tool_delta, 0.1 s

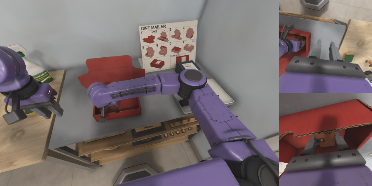R -161 523 337, -6 93 37, -99 0 -17, 58. L -305 353 193, 0 100 0, -98 0 -21, 29. Base. Head -12 51. Camera 550, 0 78 63, 100 0 0

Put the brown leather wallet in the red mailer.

R501499504500500500494 L500500500 B500500500 E501500
